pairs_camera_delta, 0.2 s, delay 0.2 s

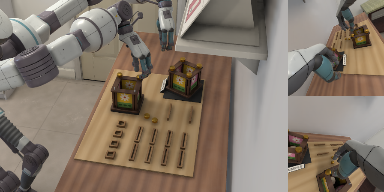R -15 -104 1629, 2 79 61, 53 51 -67, 33, tips 21 31 153, 34 85 155, 9 85 154. L 94 -240 1823, -2 79 62, -28 -60 75, 29, tips 21 -33 153, 34 -83 155, 9 -83 154. Base. Camera 1114, 0 -78 -62

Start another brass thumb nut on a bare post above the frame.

R: position x=+9 y=+23 z=-23 rotation rx=+0.3 ry=-13.0 rz=-10.8 grip=+1 thumb thumb_x=+0 thumb_y=+0 thumb_z=+0 index index_x=+0 index_y=+0 index_z=+0 middle middle_x=+0 middle_y=+0 middle_z=+0 | L: position x=+0 y=+0 z=+0 rotation rx=+0.1 ry=+0.0 rz=+0.0 grip=-1 thumb thumb_x=+0 thumb_y=+0 thumb_z=+0 index index_x=+0 index_y=+0 index_z=+0 middle middle_x=+0 middle_y=+0 middle_z=+0 | base forward=+0 left=+0 turn_left=+0.0
